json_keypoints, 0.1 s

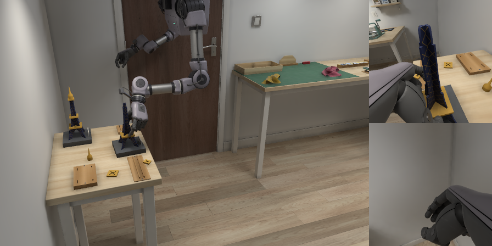R 348 -333 192, 37 53 -76, 82 -58 0, 19, tips 15 30 124, 22 63 126, 5 64 126, -11 40 66, -27 38 59. L 427 466 85, 45 3 -89, 17 -98 5, 41, tips 15 -8 118, 24 -85 119, 5 -44 71, -11 -40 63, -27 -38 58. Base. Camera 574 1744 700, -28 -87 -41, -95 31 -1
{"right": {"points": [303.3, -396.0, 283.9, 331.8, -321.6, 192.1, 363.7, -344.0, 192.1], "thumb": [15.3, 29.7, 124.3], "index": [21.9, 63.5, 125.7], "middle": [5.0, 63.9, 125.5], "ring": [-11.3, 39.9, 65.7], "little": [-27.0, 37.6, 59.2]}, "left": {"points": [372.2, 461.9, 192.4, 432.0, 435.7, 87.1, 421.2, 495.9, 83.8], "thumb": [15.2, -7.9, 117.7], "index": [24.1, -84.6, 118.9], "middle": [5.0, -43.6, 71.4], "ring": [-11.4, -40.5, 63.2], "little": [-27.1, -37.7, 57.7]}, "base": [0.0, 0.0, 0.000]}

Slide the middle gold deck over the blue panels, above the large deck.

{"right": {"points": [303.2, -396.1, 283.9, 331.7, -321.7, 192.1, 363.6, -344.1, 192.1], "thumb": [15.5, 29.6, 123.8], "index": [21.7, 63.2, 125.8], "middle": [5.0, 64.5, 125.1], "ring": [-11.4, 39.8, 65.3], "little": [-27.4, 38.1, 59.1]}, "left": {"points": [359.4, 460.9, 218.0, 419.1, 434.6, 112.7, 408.4, 494.8, 109.5], "thumb": [15.3, -7.5, 118.2], "index": [24.2, -84.3, 118.9], "middle": [5.0, -43.7, 74.3], "ring": [-11.5, -40.3, 65.1], "little": [-27.1, -37.6, 59.1]}}
